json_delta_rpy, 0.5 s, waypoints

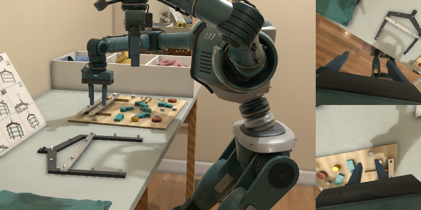R 467 -282 78, 0 0 -100, 96 -29 0, 36. L 371 330 346, 0 0 -100, 0 -100 0, 110. Base. Camera 451 1630 556, -11 -96 -25, -99 11 2

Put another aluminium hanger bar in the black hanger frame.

{"right": {"position": {"x": -29.1, "y": -189.9, "z": -9.1}, "rotation": {"roll": -0.3, "pitch": 0.2, "yaw": -2.4}}, "left": {"position": {"x": 0.0, "y": 0.0, "z": -0.1}}}
